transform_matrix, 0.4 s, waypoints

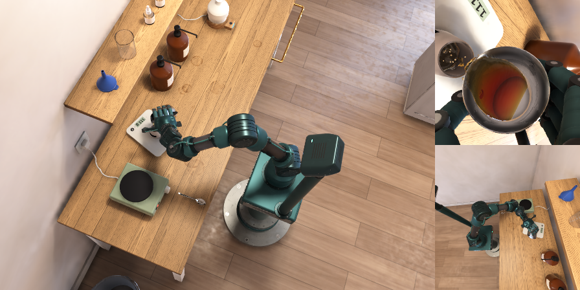R 642 41 120, 47 -60 -65, 36 -54 76, 66, tips 0 -44 144, 35 30 146, 12 39 147, -12 40 147, -35 35 146. Camera 194 789 1797, 8 -39 -92, -93 -37 7
matrix: 0.806 0.360 0.469 0.642 0.590 -0.540 -0.600 0.041 0.037 0.761 -0.648 0.120; gripper: 0.066; thumb: 0.000 -0.044 0.144; index: 0.035 0.030 0.146; middle: 0.012 0.039 0.147; ring: -0.012 0.040 0.147; little: -0.035 0.035 0.146

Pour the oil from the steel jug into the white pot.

matrix: 0.806 0.363 0.467 0.642 0.591 -0.527 -0.611 0.041 0.024 0.769 -0.639 0.122; gripper: 0.051; thumb: 0.000 -0.009 0.135; index: 0.035 0.021 0.144; middle: 0.012 0.021 0.144; ring: -0.012 0.021 0.144; little: -0.035 0.022 0.145
